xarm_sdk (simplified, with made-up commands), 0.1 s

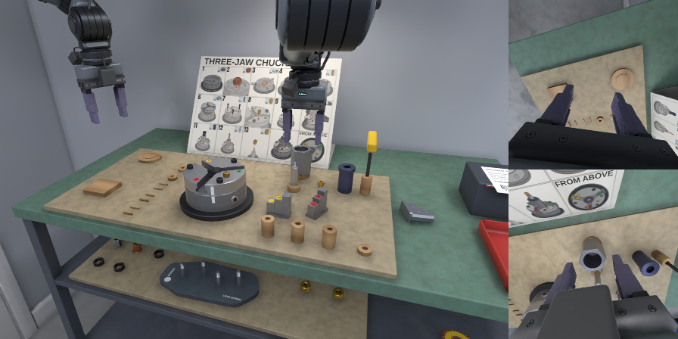R 427 -141 114, 0 0 -100, 4 -100 0, 61. L 330 330 160, 0 0 -100, 91 -40 0, 62. Base. Camera -302 -285 382, 85 31 -43, 33 -94 -2
right.set_servo_cartesian([427.3, -141.3, 113.6, 179.8, 0.2, 2.1])
right.set_gripper_position(555)
left.set_servo_cartesian([330.3, 330.4, 159.5, 179.9, -0.1, 66.2])
left.set_gripper_position(559)
base.move(0.0, 0.0, 0.0)

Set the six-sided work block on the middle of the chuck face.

right.set_servo_cartesian([427.3, -140.3, 113.6, 179.8, 0.2, 1.1])
left.set_servo_cartesian([330.6, 330.3, 159.6, 179.9, 0.0, 66.2])
